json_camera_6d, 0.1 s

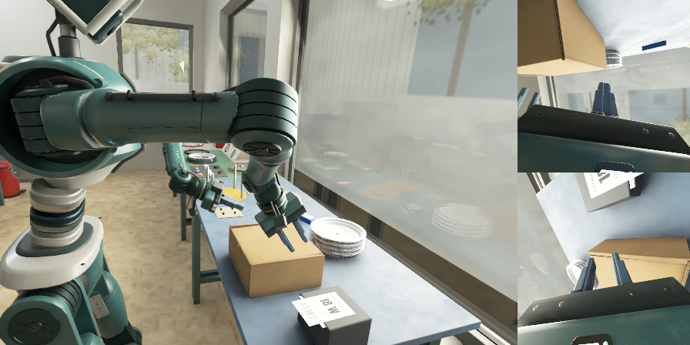R 96 175 774, 46 78 41, -82 55 -13, 31. L -61 110 1009, 90 40 18, 7 -54 84, 0. Base. Camera 527, 6 -96 -26
{"right": {"position": [0.096, 0.175, 0.774], "rotation": [0.326, 0.280, -0.903, -0.823, 0.554, -0.126], "gripper": 0.031}, "left": {"position": [-0.061, 0.110, 1.009], "rotation": [-0.430, 0.742, 0.515, 0.068, -0.542, 0.838], "gripper": 0.000}, "base": [0.000, 0.000, 0.000]}

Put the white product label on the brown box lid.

{"right": {"position": [0.111, 0.182, 0.741], "rotation": [0.337, 0.278, -0.900, -0.727, 0.684, -0.061], "gripper": 0.031}, "left": {"position": [-0.048, 0.112, 1.008], "rotation": [-0.491, 0.643, 0.588, 0.194, -0.577, 0.793], "gripper": 0.000}, "base": [0.000, 0.000, 0.000]}
